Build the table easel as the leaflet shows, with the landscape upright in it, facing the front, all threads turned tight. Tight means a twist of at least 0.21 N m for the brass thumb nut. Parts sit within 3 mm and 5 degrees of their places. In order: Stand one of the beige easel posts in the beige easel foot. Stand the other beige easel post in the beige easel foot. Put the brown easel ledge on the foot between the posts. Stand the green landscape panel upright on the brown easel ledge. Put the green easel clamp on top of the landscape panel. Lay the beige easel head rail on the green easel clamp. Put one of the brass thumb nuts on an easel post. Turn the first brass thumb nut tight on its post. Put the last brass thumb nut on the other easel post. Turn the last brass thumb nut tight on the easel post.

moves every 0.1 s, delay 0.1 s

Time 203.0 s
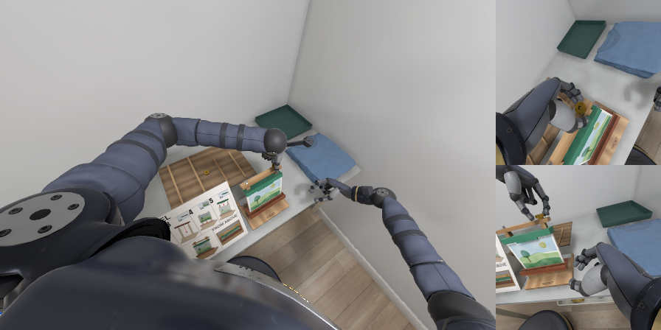C556 R568663325426565483478500598025t516527624i523568626m507567625r490540566l478539560e603614234 L525639347512598482509481402035t515478625i524429625m507428626r490460562l478461556e441583336 E522555

L500501499495460508500t500499500e537493501
L500500500498479505500t500498500i500501500m500502500e520490502
Lt500494500i500510500m500506500
L499499500500502500500i500505500
L499499500500506499500t500495500i500505500m500506500
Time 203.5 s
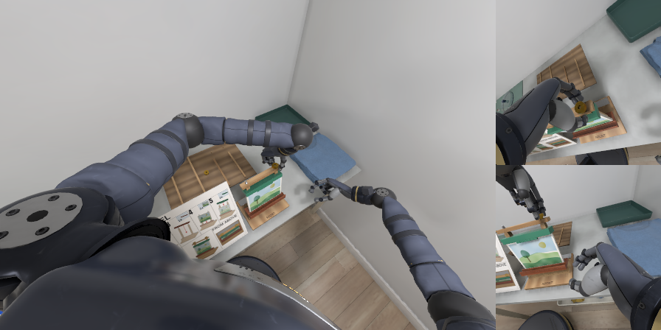C556 R568663325426564483478500598025t516527624i523568626m507567625r490540566l478539560e602614234 L525639347512598482564479426028t515475625i524432625m507431626r490460566l479461559e456582336 E522555

L500500500501506499500t500499500
L500500499501505499500t501491498i499506499m499504498r500499499l500500499
L500500499500505499500t501483494i498509497m499507496r500500497l501500497
L500500500500505499500t501478493i498511497m499509496
L500500500501506499500t501480493r500500497l501499497
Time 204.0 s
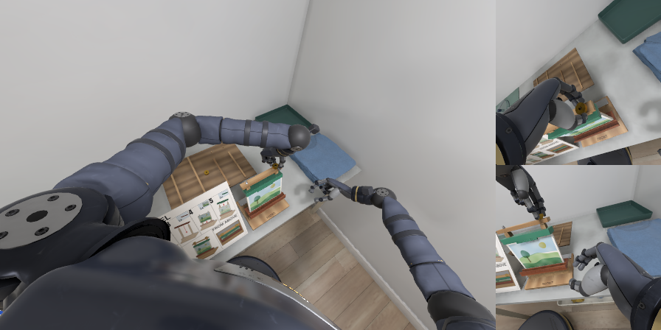C556 R568663325426564483478500598025t516527624i523568626m507567625r490540566l478539560e603614234 L525639347512598482556479420020t516471624i524437626m506436625r490460565l479461558e453582336 E522555

L499499500502514498500t501480493i499511496m500510496r500500497l501499497
L499499500503525496500
L499500500504530494500r500500497l500500498e473491504
L499499499504532494500t501478492i498512496m500511496l500500498
L499499499503532494500t501475491i497513496m500512495r500499497l500500498
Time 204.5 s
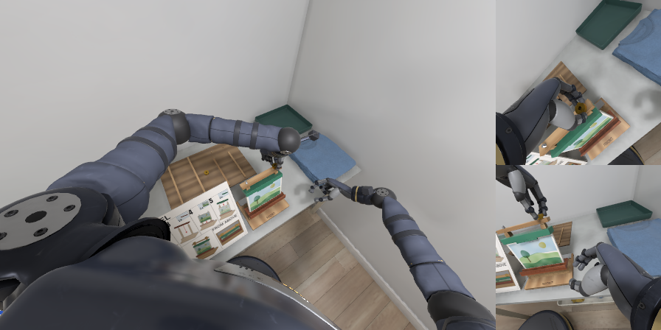C556 R568663325425564483478500598025t516527624i523568626m507567625r490540566l478539560e603614234 L525639347511598482525480405018t516470624i524438625m506436625r490460560l479460554e446579338 E522555

L500499500503531494500t501473490i497514496m500513495l500499498
L500499500503522495500i497514495r500499498
Li498514495r500499499l500499499
L500499499500502499500r500499499l500499499
hold
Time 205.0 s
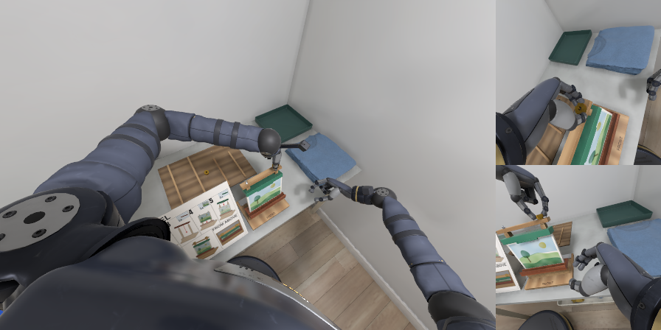C556 R568663325426565483478500598025t516527624i523568626m507567625r490540566l478539560e603614234 L525639347512598483481485403018t515470624i524438625m507436625r490459557l478459551e435577337 E522555

hold
Lr499498499
hold
L499500500501511498500e492494500
L499500500503525496500
L499500500504533494500
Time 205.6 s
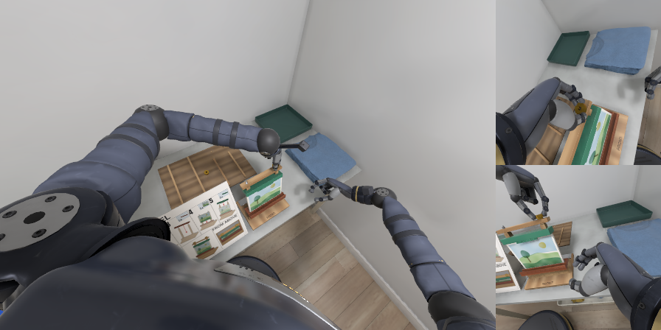C556 R568663325426565483478500598025t516527624i523568626m507567625r490540566l478539560e603614234 L525639347512598482474486404018t514470624i524438625m507436625r489457556l478458551e433576337 E522555

L499499499504536493500
L499500499504536493500e480487498
L499500500504536493500
L499499501503525495500
L500499500502511497500
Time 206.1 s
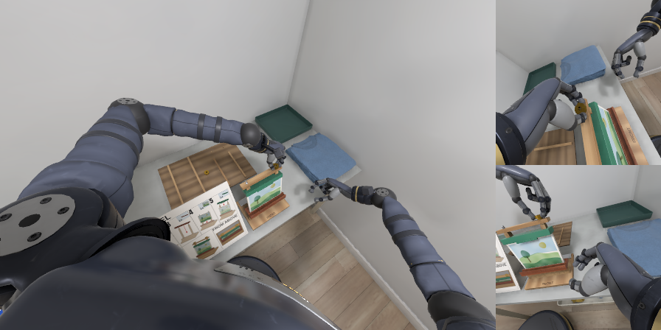C556 R568663325426565483478500598025t516527624i523568626m507567625r490540566l478539560e603614234 L525639347511598482421498439018t514470624i524438625m507436625r489457556l478458551e422571336 E522555

hold
hold
L500499500499501500500t503475491i498512496m499512495
Lt501489497i499505498m499506498
L500500501500499500500t500501500i500499500m500499500
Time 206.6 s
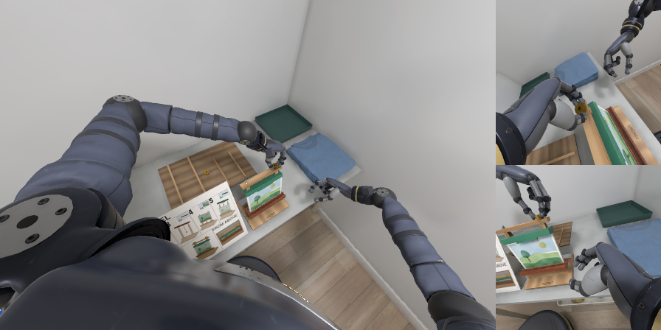C556 R568663325426565483478500598025t516527624i523568626m507567625r490540566l478539560e603614234 L525639347512598482415501447018t514470624i524438625m507436625r489457556l478458551e422569336 E522555

L501500501500493501500t500502500i500498500m500498500
L500500500497477505500t500502500i500497500m501497500e505519497
L500500499495461508500t500503500i500496500m500496500
L501500500494452509500t500506500i500492500m500493500r500501502l500501501
L502499500495450509500t501505500r500502506l501502505
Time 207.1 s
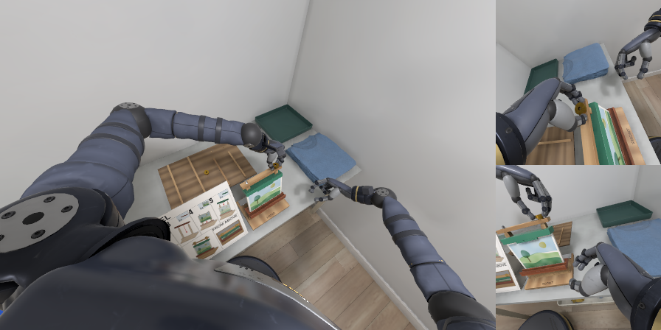C556 R568663325426565483478500598025t516527624i523568626m507567625r490540566l478539560e603614234 L525639347511598482429495430024t514473624i524435625m507433626r489457556l478458551e424575336 E522555

L501500500495451509500m500498500r500501504l500501504e541510504
L501501500494451510500r501503504l501501506e545505504
L501500500494451510500r501502504e547504502
L500499499495454509500i499500500l501501504
L500499499497468507500r500500502l500500502
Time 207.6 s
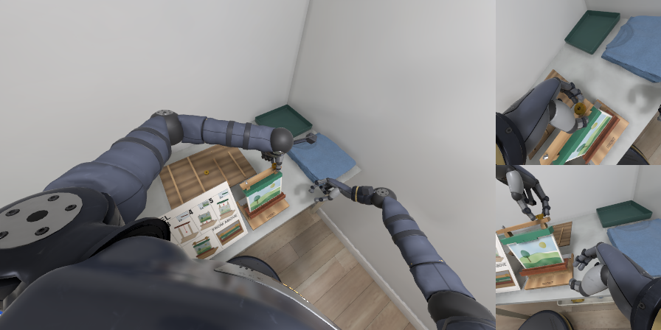C556 R568663325426565483478500598025t516527624i523568626m507567625r490540566l478539560e603614234 L526639347513597482514480403036t515478624i524428625m507428626r490460562l478461557e445581337 E522555

L500500499498484504500r500500502
hold
L499500500500499501500r500499501
hold
hold
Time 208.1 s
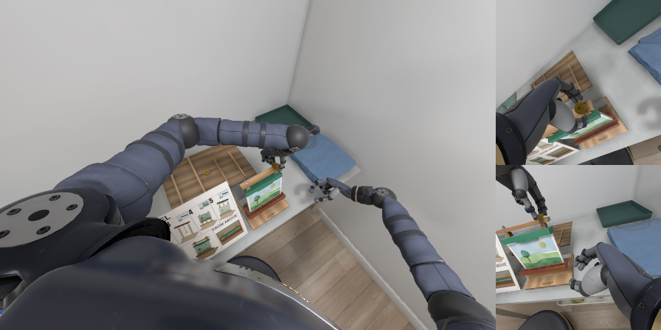C556 R568663325426565483478500598025t516527624i523568626m507567625r490540566l478539560e603614234 L526639347512598482552479417036t515479624i523428625m507428626r491460566l479461560e453583336 E522555

hold
hold
hold
L500501500
hold
hold
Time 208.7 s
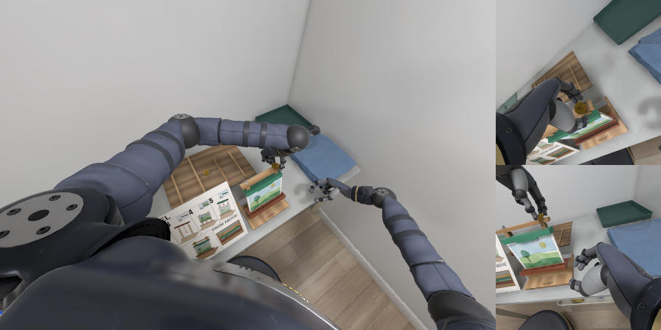C556 R568663325426565483478500598025t516527624i523568626m507567625r490540566l478539560e603614234 L526639347512598483552479417036t515479624i523428625m507428626r491460566l479461560e453583336 E522555

hold
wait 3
L500502499e500498501
L500505499
L500506499
L501505499
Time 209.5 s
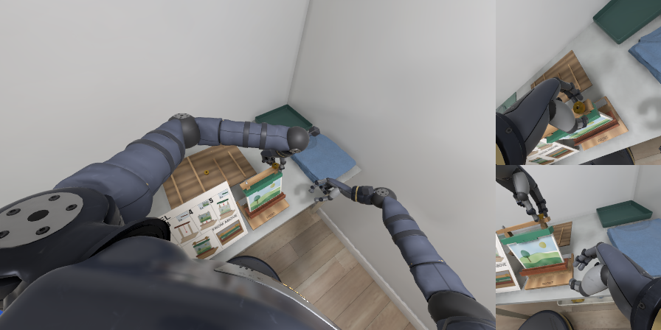C556 R568663325426565483478500598025t516527624i523568626m507567625r490540566l478539560e603614234 L526640347511598483552479417036t515479624i523428625m507428626r491460566l479461560e453583336 E522555

L500503500
hold
hold
Lt500496500i500504500m500505500
Lt500495500i500505500
Li500505500m500506500
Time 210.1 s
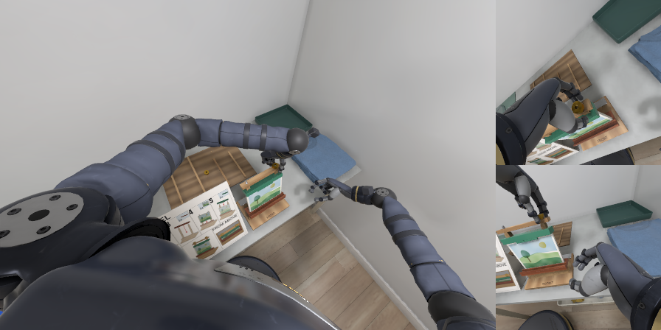C556 R568663325426565483478500598025t516527624i523568626m507567625r490540566l478539560e603614234 L526642347512598482552479417034t515478624i523429625m507429626r491460566l479461560e453583336 E522555

Lt500496500i500505500m500505500
Lt500496500
L500500499t500499500i500501500m499501499
Lt500495498i500501499m499503498r499500498l500500498
Lt501491498i500503499m499505498r499500497l501500497
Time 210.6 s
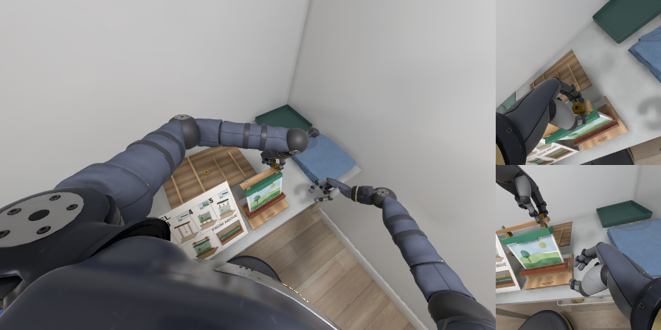C556 R568663325426565483478500598025t516527624i523568626m507567625r490540566l478539560e603614234 L526642347512598482552479417022t515472624i523435625m506435625r491460566l479461559e453583336 E522555

Lt501493498m500504499r500500498l501500498
L500500500t500499500i500501500m500501500r501500501l500500501
Lt500503500i500499500m500499500
Lt500504500i500497500m500497500r500500502
Lt500504500i500496500m500496500l500500501
Lt500505500i500495500m500495500
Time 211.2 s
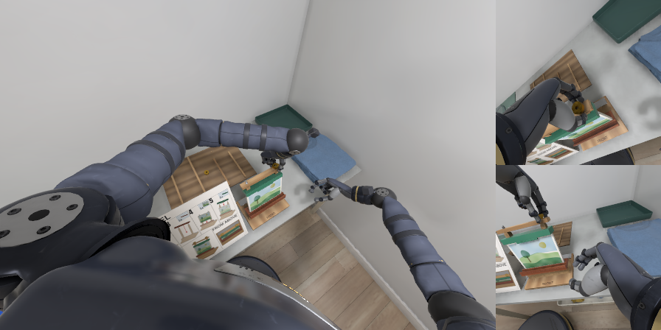C556 R568663325426565483478500598025t516527624i523568626m507567625r490540566l478539560e603614234 L526642347512598482552479417024t515473624i524434625m506434625r491460565l478461559e453583336 E522555

Li500496500m500496500
hold
L500499500
L500497500
L500495500t500500501
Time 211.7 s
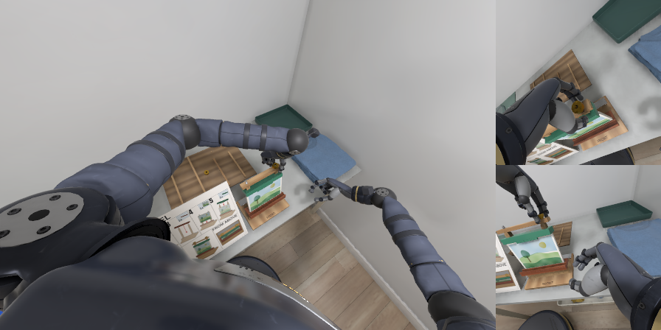C556 R568663325426565483478500598025t516527624i523568626m507567625r490540566l478539560e603614234 L526642347512598482552479417034t515478624i524429625m506428625r490460566l478461559e453583336 E522555

L499494501
L499494501499497500500
L499496501498484503500e513491502
L500499500497472505500t500499500e524483503
L501499500497476505500i500501500m500501500e520483503
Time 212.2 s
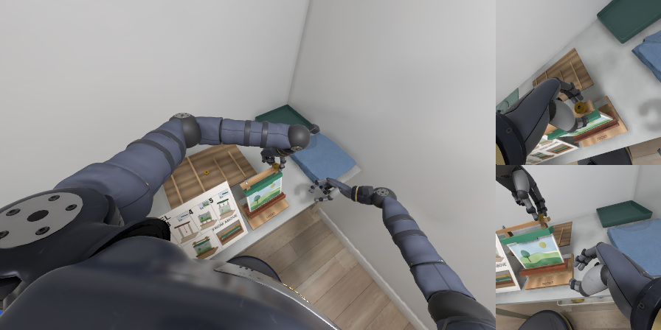C556 R568663325426565483478500598025t516527624i523568626m507567625r490540566l478539560e603614234 L526639347512598482560479423035t515478625i524428625m506428625r490460566l478461559e455581336 E522555

L501499500498487503500
L500499500499495501500
hold
hold
L500500500500500500500
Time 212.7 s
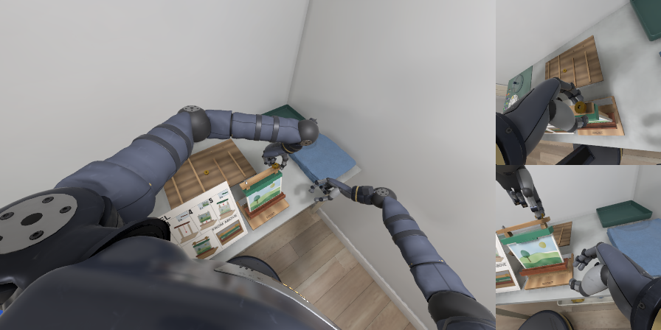C556 R568663325426565483478500598025t516527624i523568626m507567625r490540566l478539560e603614234 L526639347512598482578480440033t515477625i524429625m506429625r490460566l478461559e461577337 E522555

hold
hold
hold
hold
hold
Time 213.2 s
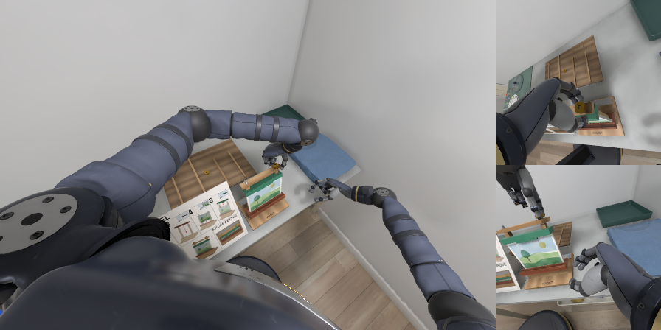C556 R568663325426565483478500598025t516527624i523568626m507567625r490540566l478539560e603614234 L526639347512598482578480440033t515477625i524429625m506429625r490460566l478461559e461577337 E522555

L499500500501503499500t500495500i500503500m500504500e498495502
L500501500501506499500t500494500i500510500m500505500
L500500500501506499500t500494500i500507500m500505500
L500500500500505499500t500494500i500505500m500505500
L499499500500504499500t500500499i500499500m500505500
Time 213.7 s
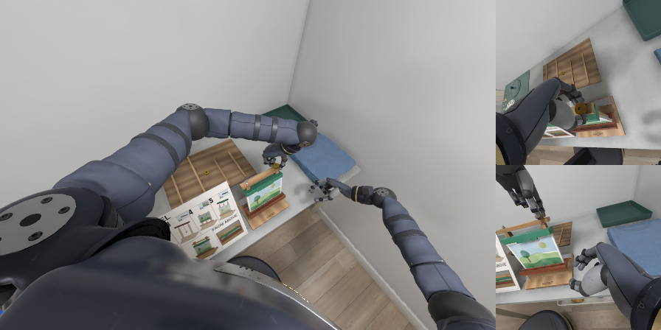C556 R568663325426565483478500598025t516527624i523568626m507567625r490540566l478539560e603614234 L526639347512598482574480435023t515473625i524436626m506434625r490460566l478461559e460576337 E522555

L499499500501504499500t501490497i499506498m500504498l501500499
L500500500501506499500t501481494i498510497m500508496r500500497l501500497
L500500500501508499500m500507496
L500499500502515497500t501480493i498510497m500508496r500500497l501500497
L500499500503524495500t501481494r500500497l500500498
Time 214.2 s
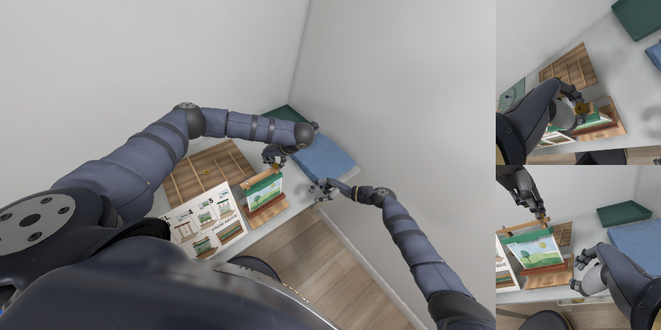C556 R568663325426565483478500598025t516527624i523568626m507567625r490540566l478539560e603614234 L526639347511598482566479428019t516471624i524437625m506435625r491460563l479461557e458576338 E522555

L499499500503528495500m500509497l500500498
L499500500503528495500r499500497l500500498e477492503
L499500500504528495500
L499499500504528494500i499510497r500499497l500499498
L500499500503528494500t500480493i499511497m499510496
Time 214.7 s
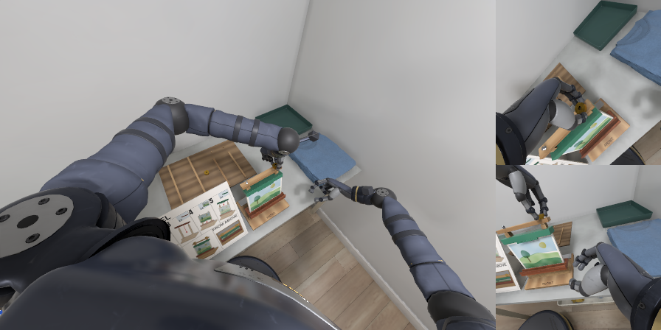C556 R568663325426565483478500598025t516527624i523568626m507567625r490540566l478539560e603614234 L526640347511598482522480404019t516470624i523437625m506435625r490460559l479461554e447573340 E522555

L499499500503527495500t501477492i498512496m499511495r500499498l500499498
L499499500502517497500t501475491i498513496m499512495r500499499e486494500
Lt501474490i498514495m500513494l500499499
Lt500477492i498512496m500511496r499499499
Lt500482494i498509497m501508497r499499499
